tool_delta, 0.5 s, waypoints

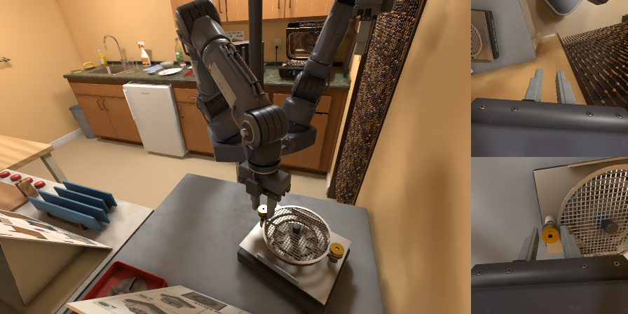R 44 405 369, 0 100 0, 75 0 -66, 33. L 316 97 609, 0 100 0, 63 0 77, 20. Base. Camera 539, -3 56 83, 100 6 0

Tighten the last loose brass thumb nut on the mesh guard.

R499500500500500371500 L500500500500500500500 B500500500
